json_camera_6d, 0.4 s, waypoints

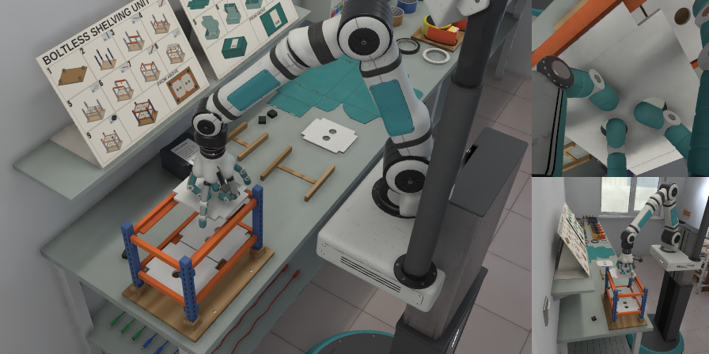R -123 49 1608, 0 73 69, -82 -39 42, 21, tips 0 -16 129, 89 -29 145, 14 13 132, -15 13 132, -89 -29 145. Base. Camera 1417, 1 -72 -70
{"arm": {"position": [-0.123, 0.049, 1.608], "rotation": [-0.577, 0.563, -0.592, -0.817, -0.394, 0.422], "gripper": 0.021, "thumb": [0.000, -0.016, 0.129], "index": [0.089, -0.029, 0.145], "middle": [0.014, 0.013, 0.132], "ring": [-0.015, 0.013, 0.132], "little": [-0.089, -0.029, 0.145]}, "base": [0.000, 0.000, 0.000]}

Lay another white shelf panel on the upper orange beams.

{"arm": {"position": [-0.121, 0.055, 1.614], "rotation": [-0.584, 0.554, -0.593, -0.812, -0.406, 0.420], "gripper": 0.006, "thumb": [0.000, -0.017, 0.130], "index": [0.089, -0.029, 0.145], "middle": [0.009, 0.012, 0.129], "ring": [-0.009, 0.012, 0.129], "little": [-0.090, -0.029, 0.145]}, "base": [0.000, 0.000, 0.000]}
